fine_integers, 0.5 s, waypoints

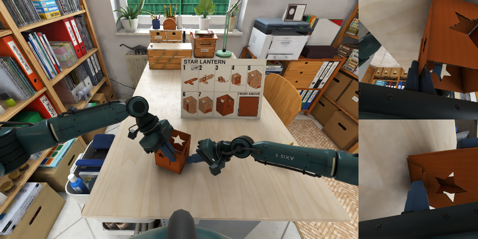R 472 -35 37, 20 74 -64, 16 62 77, 0. L 438 26 101, -25 -51 -82, 90 -43 -1, 4. Base. Camera 113 1 551, 76 1 -65, 1 -100 0
47171,-3523,3673,3494,27181,12767,0,43751,2581,10120,23083,14616,-7246,357,0,0,0

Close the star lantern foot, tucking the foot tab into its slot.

47038,-3473,3196,3543,27329,12722,0,43521,2141,9579,23260,14599,-6985,0,-15,-37,-15
